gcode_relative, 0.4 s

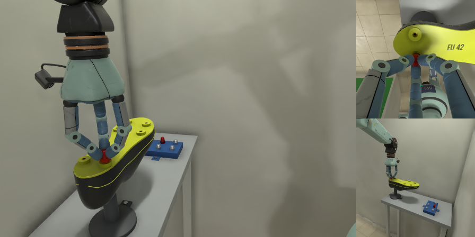R 503 -10 189, 0 0 -100, -66 -75 0, 7, tips 0 -11 147, 10 6 147, -10 6 146. Base. Camera 349 329 368, 8 -94 -34, -100 -7 -3

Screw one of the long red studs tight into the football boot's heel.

G91 G1 X0.0 Y0.0 Z0.0 A0.0 B-0.1 C-31.3 S0.0
M100 (thumb) 0.0 -11.1 5.7
M100 (index) 13.6 8.6 8.2
M100 (middle) -12.0 7.9 8.0
